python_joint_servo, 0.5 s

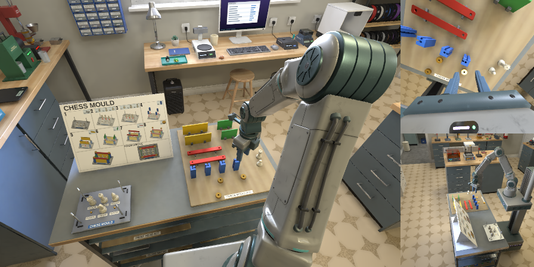R joints 34 27 24 120 -18 37 -32, 475 -107 121, 0 0 -100, 56 -83 0, 37. Torso joints 593. Base. Camera 4 138 747, 70 -10 -71, -15 -99 0
arm.servo_j([0.600, 0.478, 0.416, 2.089, -0.318, 0.637, -0.562])
arm.gripper.move(0.037)
torso.move(0.593)
base.move(0.000, 0.000, 0.000)

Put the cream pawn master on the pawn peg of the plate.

arm.servo_j([0.700, 0.595, 0.328, 1.925, -0.302, 0.673, -0.601])
